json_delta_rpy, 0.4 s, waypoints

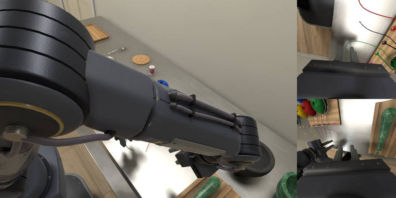R 413 -367 137, 2 50 -87, -3 -87 -50, 24. L 372 -184 36, 0 0 -100, 99 12 0, 21. Camera 158 -535 609, 48 55 -68, 77 -64 3

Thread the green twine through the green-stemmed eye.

{"right": {"position": {"x": -0.1, "y": 0.0, "z": 0.0}, "rotation": {"roll": -0.5, "pitch": 0.1, "yaw": 0.0}}, "left": {"position": {"x": -0.2, "y": -0.2, "z": -7.1}, "rotation": {"roll": -0.3, "pitch": -0.1, "yaw": -0.1}}}
